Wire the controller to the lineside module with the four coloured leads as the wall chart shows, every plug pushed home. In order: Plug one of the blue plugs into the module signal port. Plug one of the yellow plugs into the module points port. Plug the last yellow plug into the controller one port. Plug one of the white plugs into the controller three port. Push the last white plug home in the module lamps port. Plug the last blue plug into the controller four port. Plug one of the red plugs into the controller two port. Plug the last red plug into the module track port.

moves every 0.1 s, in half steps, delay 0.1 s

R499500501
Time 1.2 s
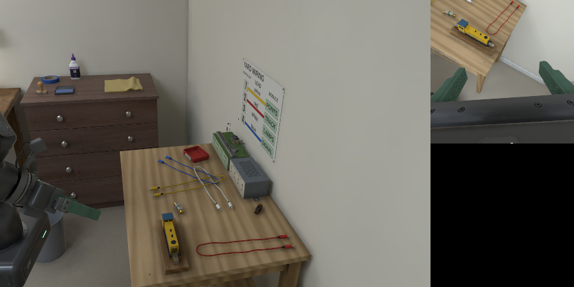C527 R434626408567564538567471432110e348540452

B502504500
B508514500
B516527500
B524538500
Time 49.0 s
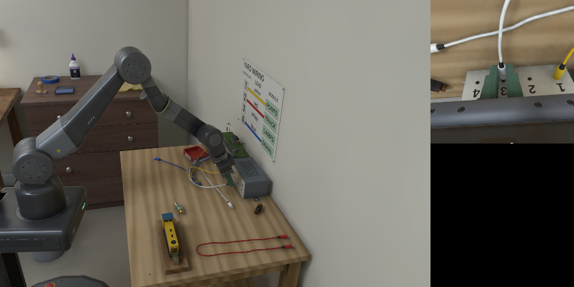C527 R524697545538592511473500596011e437578528

R511498503
R511498503
R514498502500500497500
R517498502
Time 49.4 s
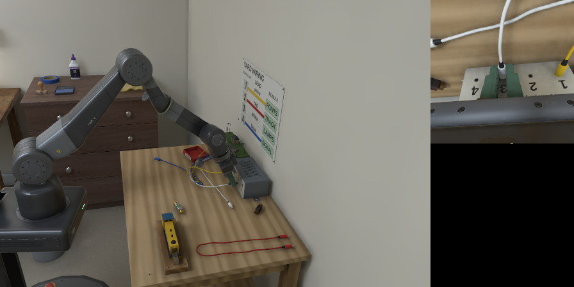C527 R526697545538592510474500596011e439579528

R518498504
hold
hold
R503498500
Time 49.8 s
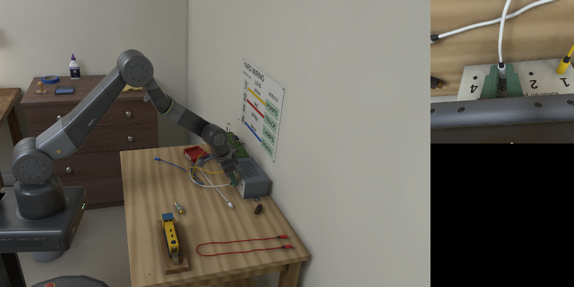C527 R528697545538592510474500596011e439580528

R497498500
R494498500
hold
R496498499
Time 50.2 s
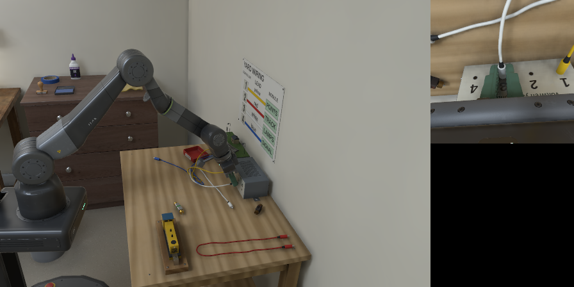C527 R528697545539592510474500596011e439579528

hold
R496498499500498500513
hold
hold
hold
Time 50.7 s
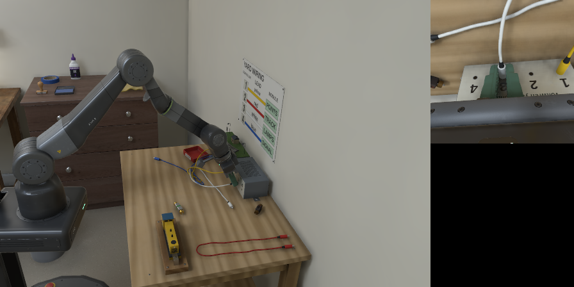C527 R528697545539591511473500596011e439579528

hold
hold
hold
hold
R491482495500504500500
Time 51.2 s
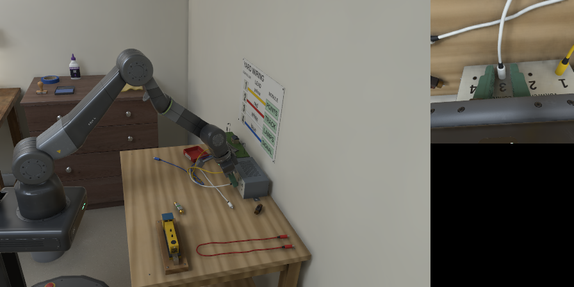C527 R527697546539591511473500596024e439579528

R484464488500510500500
R481460479500532500500
R482468472500556500500
R486478465500570500500
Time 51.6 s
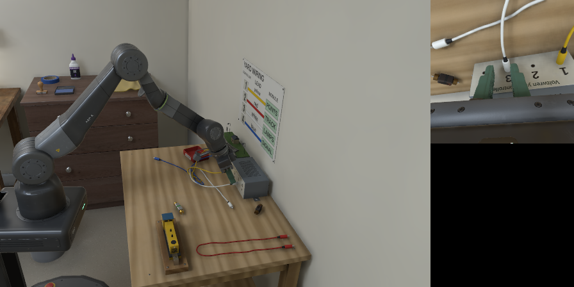C527 R524691542540592504490500599024e435575527

R489486456500576500500
R490498452500578500500
R492504451499578499500
R493510452499578499500
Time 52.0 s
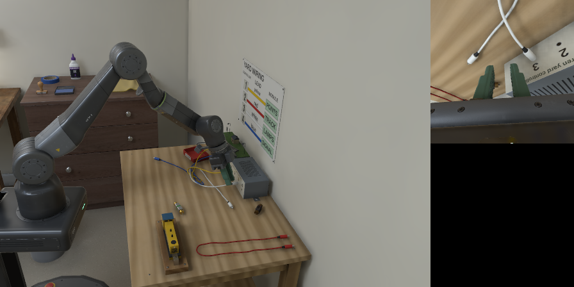C527 R523689535537592485538500593024e434574528

R493512455500578497500
R492514462500572500500
R493512469500562500500
R495516476500544500500
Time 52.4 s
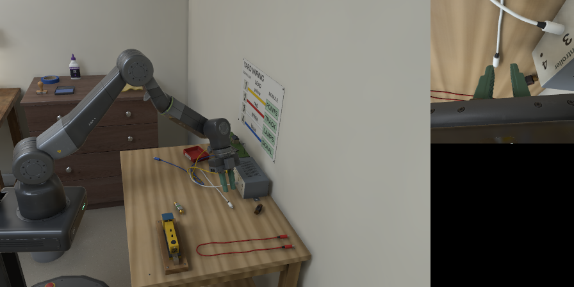C527 R521692525521591465585500553024e439580529

R498516482500526500500
R498510490500512500500
hold
hold
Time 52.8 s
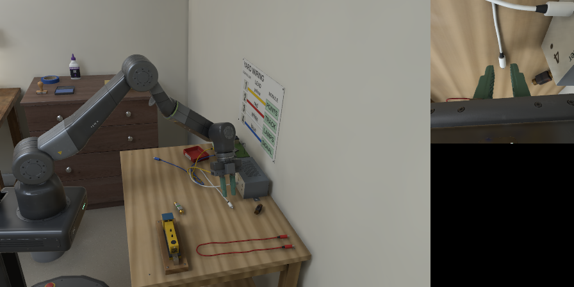C527 R521695522515591462593501537024e442584529

hold
R500510494
R501522490
R504532487
R505530486
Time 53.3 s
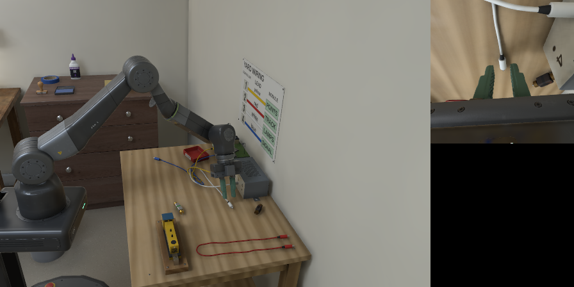C527 R521697521515591462593501537024e443585529

R504524487
R500516492
R498508496
hold
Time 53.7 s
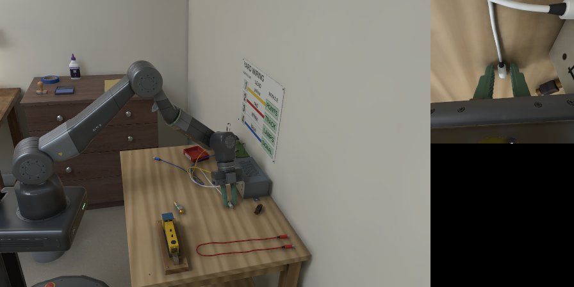C527 R522703518515591462593501537024e446589529

hold
R499502499500498500476
hold
R499502499500500500500
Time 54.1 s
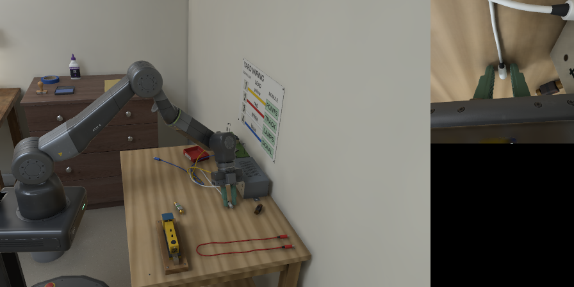C527 R522703518515591462593500538023e446589529

hold
hold
hold
hold
hold
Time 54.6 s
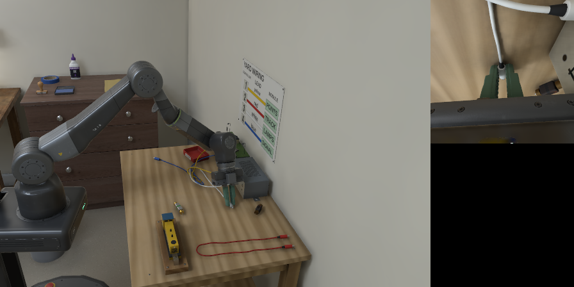C527 R523703519515591462593500538011e446589529

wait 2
R494484500
R495464506
R489442523500492500500
R483438542500482500500
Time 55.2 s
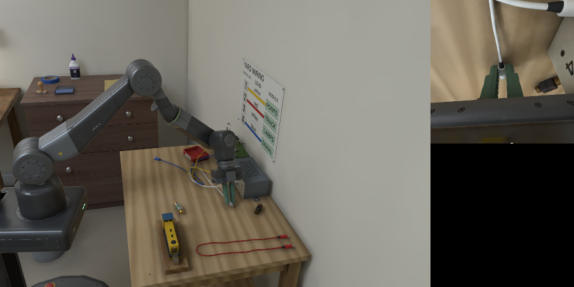C527 R522701519515591462593500538011e445587528

R476444566500460500500
R473460584500442500500
R469474594500436500500
R466486597501436501500
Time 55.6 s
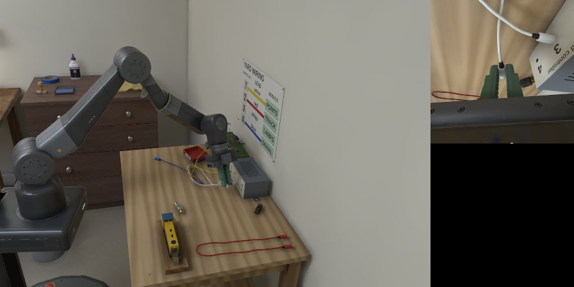C527 R518688533525591467579501562011e435577532

R466494597501438501500
R467498599501440501500
R469504600501440501500
R472508600503438500500
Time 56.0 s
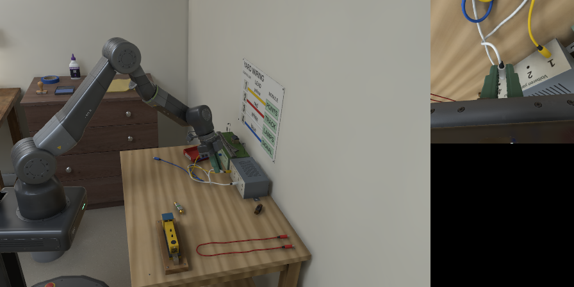C527 R511687554536591482542501591011e426572538

R479514601503434500500
R487520598501434501500
R504528583500442500500
R516532562500454500500
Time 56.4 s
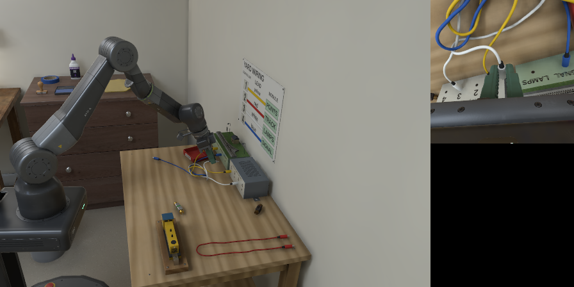C527 R506689574540592499501501600011e423574545

R519528538503474500500
R519520518
R510510504
R503500500500500500500
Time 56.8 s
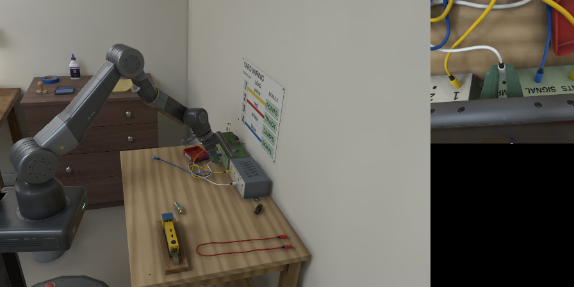C527 R510697586539592511473500596011e427581549

hold
hold
R503498500
R507498501500500497500
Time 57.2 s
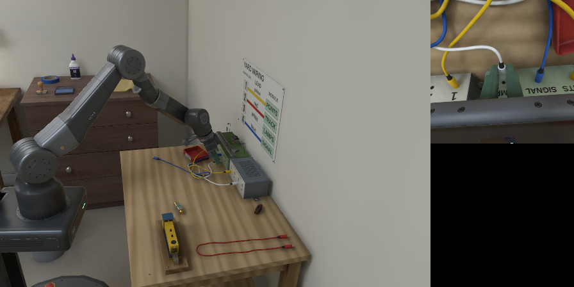C527 R511697586539592511473500596011e428581549

R511498503
R511498503
R510498501
R510498501
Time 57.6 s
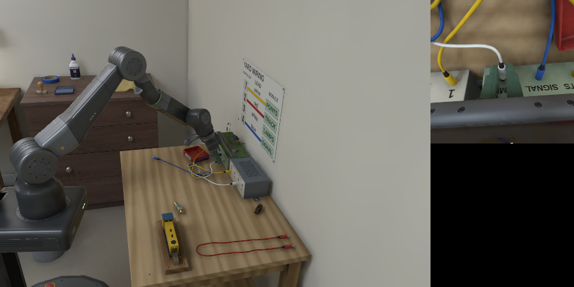C527 R513697587540591511473500596011e429583550

R514498502
R516498504501500499500
R516498504
R518498504
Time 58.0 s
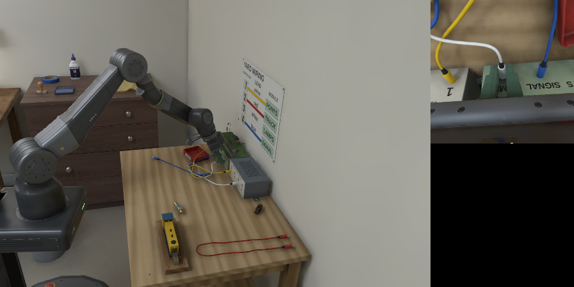C527 R515697587539592510473501596011e430584550

hold
hold
R506498503501500496510
R501498501
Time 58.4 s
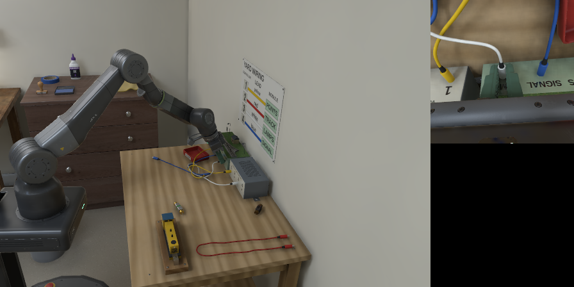C527 R516697588539592510473500596011e430585550

R500498500
hold
R499500499
hold
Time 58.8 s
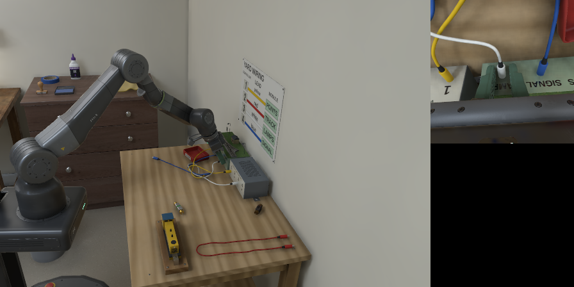C527 R516697588540591510473501596021e430584550

R494498497501500501500
R493498496
R494498495500500500479
hold
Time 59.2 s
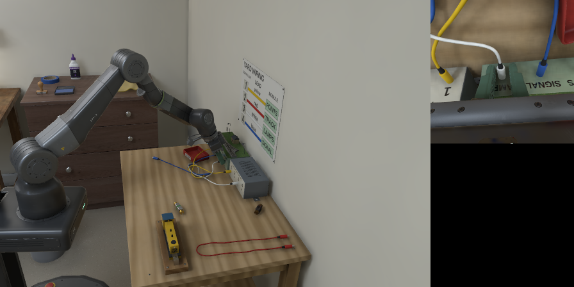C527 R516697588539591511473500596021e430584550

hold
hold
hold
hold
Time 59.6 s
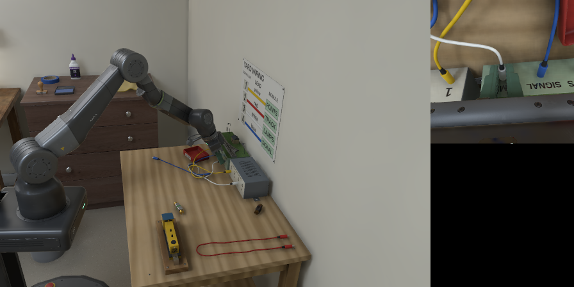C527 R515697588540591511473500596011e430584550

R501498499
R504498501
R509498503500500500500
R513498504
R514498502
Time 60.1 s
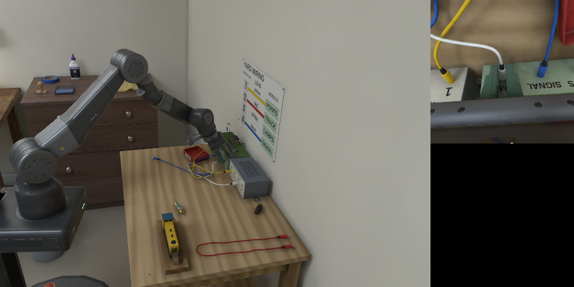C527 R515697588538592510474501596011e430584550

hold
hold
R504498501
R496500502
R494500500
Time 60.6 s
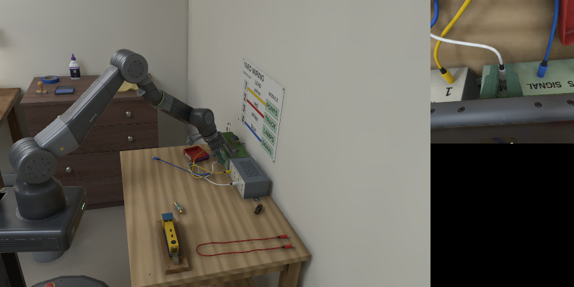C527 R515697588538592510473500596011e430585550

hold
hold
R496498499500500500513
hold
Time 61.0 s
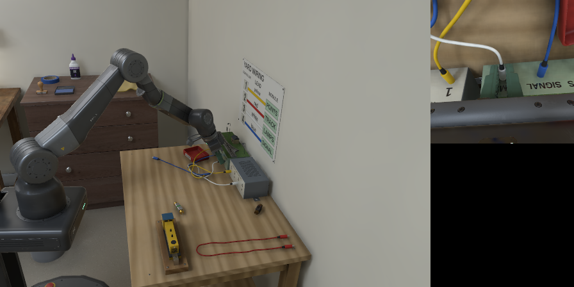C527 R515697588540591510474500596011e430584550

hold
hold
hold
hold
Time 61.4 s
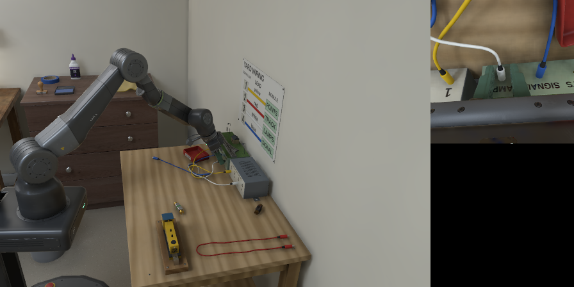C527 R515697588540591510474500596024e429584550

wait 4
R500498497
hold
hold
hold
R487482496
R473466497500496500500
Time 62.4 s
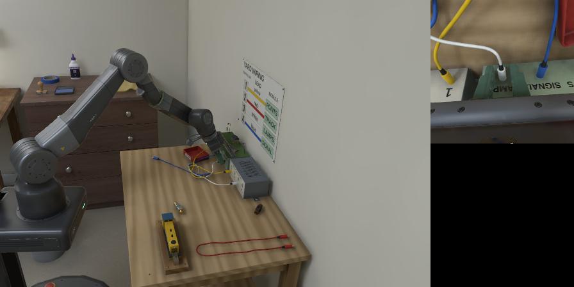C527 R515697588540591510474500596024e430584550

R453456500500482500500
R439458503500464500500
R434466509500444500500
R435478510499430501500
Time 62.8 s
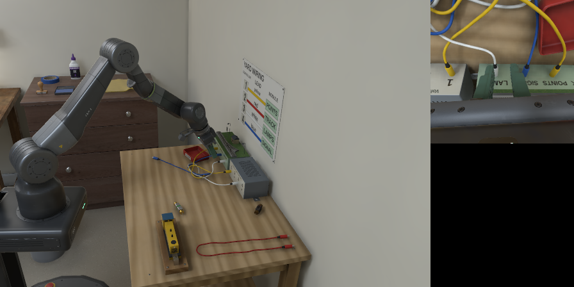C527 R504689588537591518456501590024e423575547

R434488512499426501500
R432490513499424501500
R427492513499424501500
R425496512500424503500
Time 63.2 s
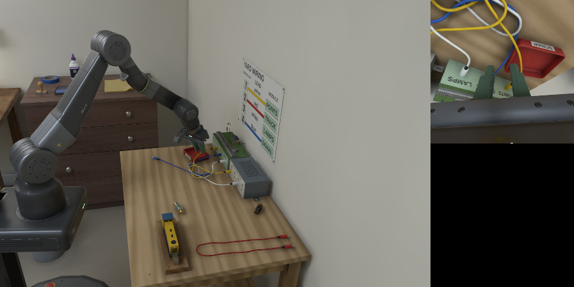C527 R490686591522592533415502553024e418568542

R424500513500424503500
R424502511500422503500
R424502511500422500500
R425502509500424500500
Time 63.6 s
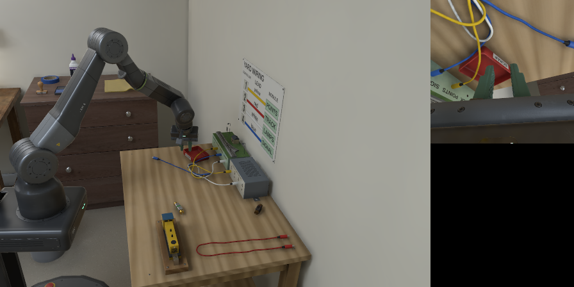C527 R476687594503592539400501505024e416566540

R425506509499424501500
R429508508499424501500
R434510506499424501500
R436512503499424501500
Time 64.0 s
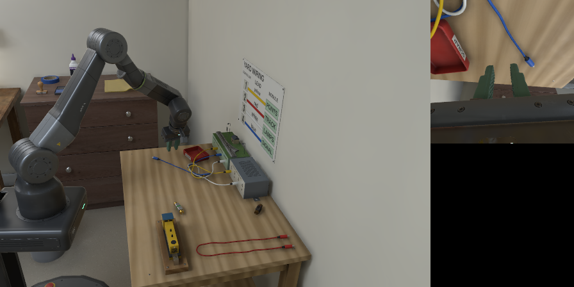C527 R459688596479592533417501444024e415567543

R443514502499430501500
R452516501500442500500
R462520502500462500500
R472522504500482500500
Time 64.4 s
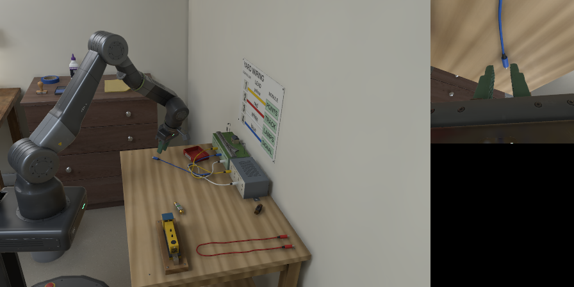C527 R447692597467592519452500412024e414570549

R484514502
hold
hold
R497510500
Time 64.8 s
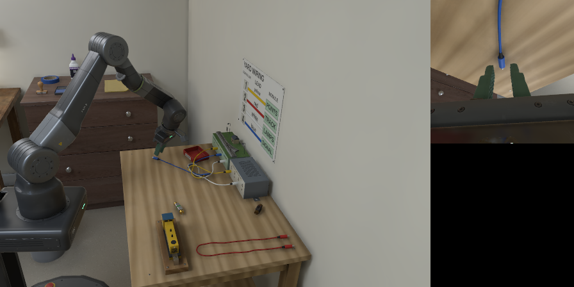C527 R445695598466592517456500410024e413571552

R492522503
R489530506
R487530505
R489526503
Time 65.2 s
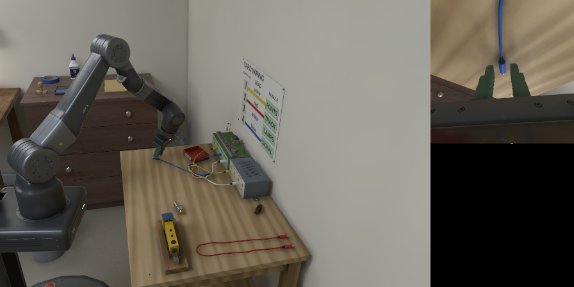C527 R443700599466592517456500410024e414574554

R492518503
R494508500
hold
R497500497501500501476
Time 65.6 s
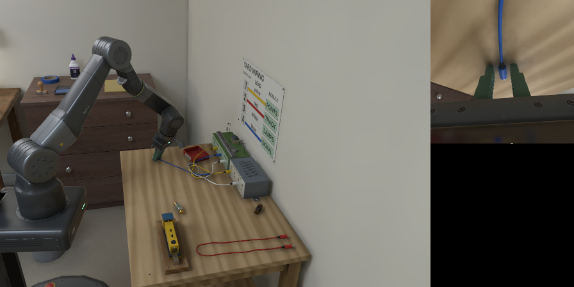C527 R442703599466592517456500410024e415576556

hold
R497502497500500500500
hold
hold
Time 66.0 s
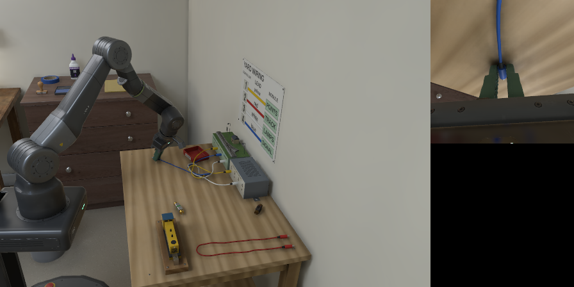C527 R442703599465592517456500410011e415576556

hold
hold
hold
R501482496
R507464490
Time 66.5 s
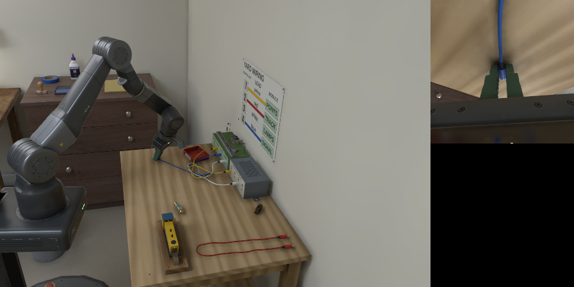C527 R442703599465592517456500410010e415576556

R522446474500504500500
R538442459500514500500
R554450446500536500500
R562464440500560500500
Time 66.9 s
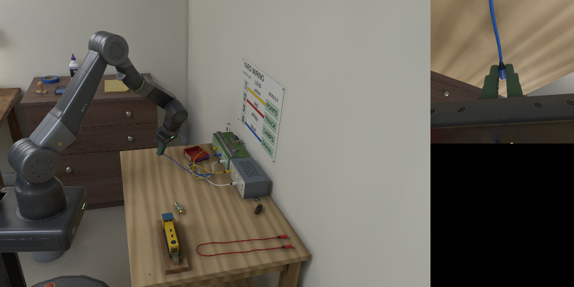C527 R449692593467592520449500414010e414570549

R568474437500572500500
R572482436500572500500
R575488433500572500500
R576492429499574499500
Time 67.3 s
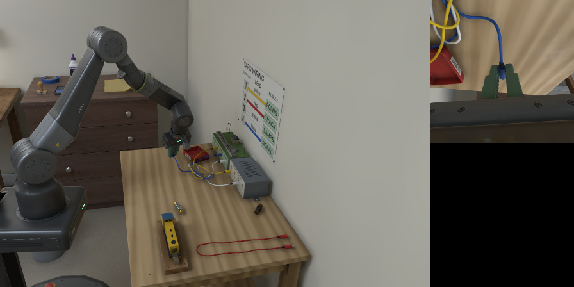C527 R464687580481592534412500452010e417564536

R577494424499574499500
R577498424499572499500
R580500424499572499500
R580502424500572500500
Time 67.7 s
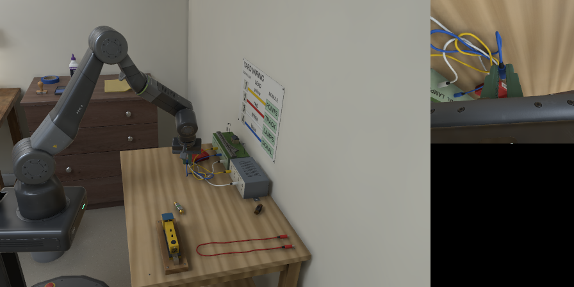C527 R481687564502592539400500505010e420562526

R579504426501572499500
R580506427499572499500
R579508431499574499500
R579510434499574499500
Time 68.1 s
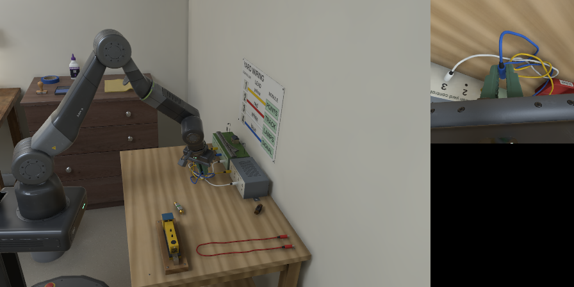C527 R497688550519592534414499550010e425563521

R576514440499574499500
R575518447499572499500
R571524460499560499500
R566526471499544499500
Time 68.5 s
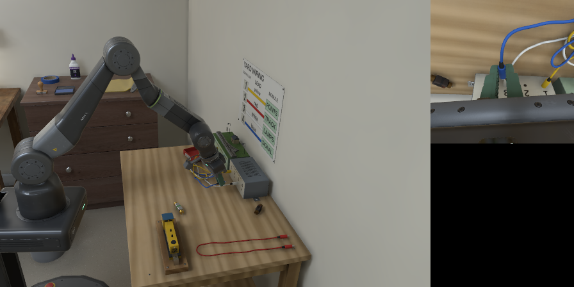C527 R516692536535592517458499591010e431569520

R550524484499526499500
R532520495
R514510500
hold
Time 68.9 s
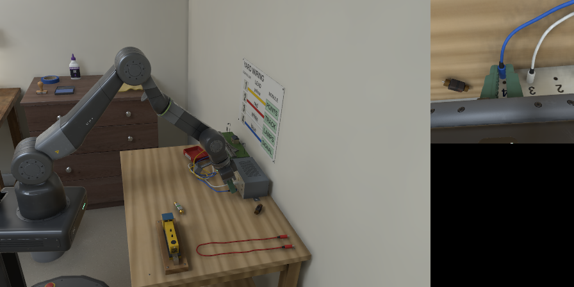C527 R526697533537592510474500596010e439576521

R497498500
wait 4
R497498500
hold
hold
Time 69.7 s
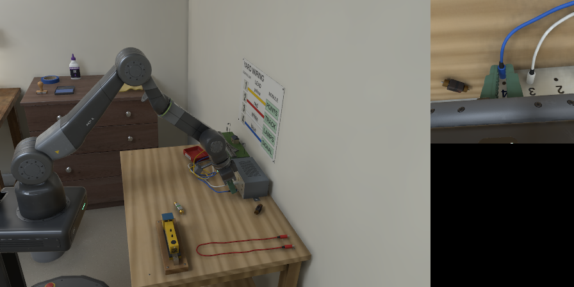C527 R526697533537592510473500596010e439577522

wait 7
R504498501500500497500
R509498503
R510498504
R511498503
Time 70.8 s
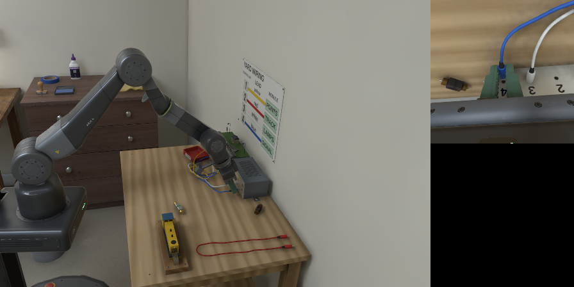C527 R527697534538592510473500596010e439577522

R511498503
R510500501
R511498503
R516498504501500499500
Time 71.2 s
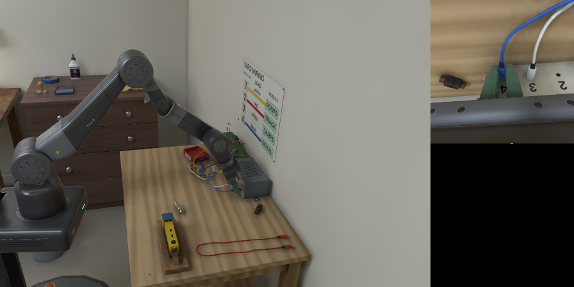C527 R529697534538592510473500596010e440578522

R517500505
R517500505
R517498505
hold
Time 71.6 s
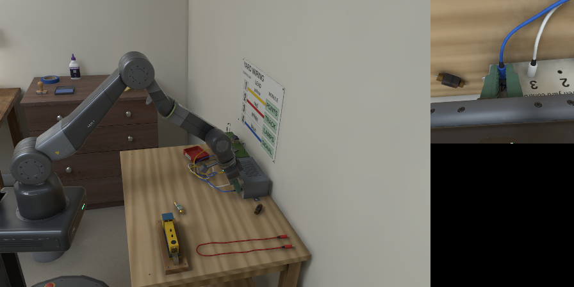C527 R531697535537592510474500596010e442580522

hold
R501498501
R497500500
R494500500
